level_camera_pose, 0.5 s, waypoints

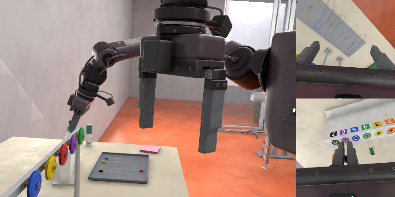R -250 259 929, -35 94 -1, 2 0 -100, 6. L 39 91 354, 0 100 0, 59 0 -81, 110. Camera 397, 1 15 99, 100 -6 0
R437565482465594499502500400006 L510523339500600500559500419110

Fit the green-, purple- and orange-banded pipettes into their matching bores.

R437566482465594499502500400021 L510523338500600500559500419110
